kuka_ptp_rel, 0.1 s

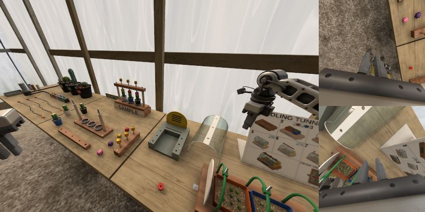R joints 71 72 -57 86 -97 105 -9, 433 -467 249, 0 0 -100, 35 -94 0, 20. L joints 131 72 -122 105 -76 94 50, 399 372 293, 1 0 -100, 34 -94 0, 14. Torso joints 472. Base. Head -10 29. Camera 130 -15 557, 86 -14 -49, -17 -99 0

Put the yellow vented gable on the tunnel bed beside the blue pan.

SET_base({forward 0.9, left 0.0, turn_left 3.42})
